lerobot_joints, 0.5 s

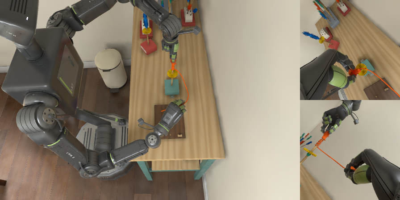R joints 16 20 -21 89 123 -29 -94, 557 -52 177, 59 67 -44, 29 33 90, 0, tips 15 43 124, 23 49 125, 6 48 125, -10 43 56, -22 42 51. L joints 108 23 -106 80 97 -98 140, 533 135 280, -2 -34 -94, -4 -94 34, 13, tips 15 -32 124, 24 -59 125, 5 -62 125, -10 -42 56, -22 -42 51. Torso joints 457. Base. Camera 471 -515 1056, -6 48 -87, 100 -2 -8
{"right_j1.pos": 16.2, "right_j2.pos": 19.8, "right_j3.pos": -21.2, "right_j4.pos": 89.4, "right_j5.pos": 122.7, "right_j6.pos": -28.6, "right_j7.pos": -94.1, "right_grip.pos": 0, "right_thumb_x.pos": 14.9, "right_thumb_y.pos": 43.2, "right_thumb_z.pos": 123.5, "right_index_x.pos": 22.9, "right_index_y.pos": 49.5, "right_index_z.pos": 125.1, "right_middle_x.pos": 5.8, "right_middle_y.pos": 48.2, "right_middle_z.pos": 125.0, "right_ring_x.pos": -9.8, "right_ring_y.pos": 42.7, "right_ring_z.pos": 56.3, "right_little_x.pos": -22.2, "right_little_y.pos": 41.7, "right_little_z.pos": 50.9, "left_j1.pos": 107.9, "left_j2.pos": 23.4, "left_j3.pos": -105.9, "left_j4.pos": 80.0, "left_j5.pos": 97.0, "left_j6.pos": -98.1, "left_j7.pos": 140.5, "left_grip.pos": 14, "left_thumb_x.pos": 14.7, "left_thumb_y.pos": -32.0, "left_thumb_z.pos": 124.1, "left_index_x.pos": 23.6, "left_index_y.pos": -59.3, "left_index_z.pos": 124.7, "left_middle_x.pos": 5.5, "left_middle_y.pos": -61.5, "left_middle_z.pos": 125.2, "left_ring_x.pos": -10.2, "left_ring_y.pos": -42.2, "left_ring_z.pos": 56.3, "left_little_x.pos": -22.0, "left_little_y.pos": -42.0, "left_little_z.pos": 51.0, "t1.pos": 456.5, "forward.pos": 0.0, "left.pos": 0.0, "turn_left.pos": 0.0}

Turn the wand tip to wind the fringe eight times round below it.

{"right_j1.pos": 16.2, "right_j2.pos": 19.6, "right_j3.pos": -21.5, "right_j4.pos": 89.5, "right_j5.pos": 122.5, "right_j6.pos": -28.2, "right_j7.pos": -94.0, "right_grip.pos": 0, "right_thumb_x.pos": 17.0, "right_thumb_y.pos": 57.9, "right_thumb_z.pos": 117.4, "right_index_x.pos": 20.9, "right_index_y.pos": 41.5, "right_index_z.pos": 121.8, "right_middle_x.pos": 5.2, "right_middle_y.pos": 40.9, "right_middle_z.pos": 121.0, "right_ring_x.pos": -9.9, "right_ring_y.pos": 42.8, "right_ring_z.pos": 56.6, "right_little_x.pos": -21.9, "right_little_y.pos": 41.8, "right_little_z.pos": 50.8, "left_j1.pos": 107.5, "left_j2.pos": 20.6, "left_j3.pos": -106.9, "left_j4.pos": 75.0, "left_j5.pos": 104.0, "left_j6.pos": -101.1, "left_j7.pos": 164.2, "left_grip.pos": 0, "left_thumb_x.pos": 16.3, "left_thumb_y.pos": -47.6, "left_thumb_z.pos": 119.1, "left_index_x.pos": 22.5, "left_index_y.pos": -53.7, "left_index_z.pos": 122.9, "left_middle_x.pos": 5.3, "left_middle_y.pos": -53.0, "left_middle_z.pos": 121.3, "left_ring_x.pos": -10.6, "left_ring_y.pos": -41.9, "left_ring_z.pos": 56.7, "left_little_x.pos": -21.6, "left_little_y.pos": -42.1, "left_little_z.pos": 50.7, "t1.pos": 457.2, "forward.pos": 0.0, "left.pos": -0.2, "turn_left.pos": 0.0}
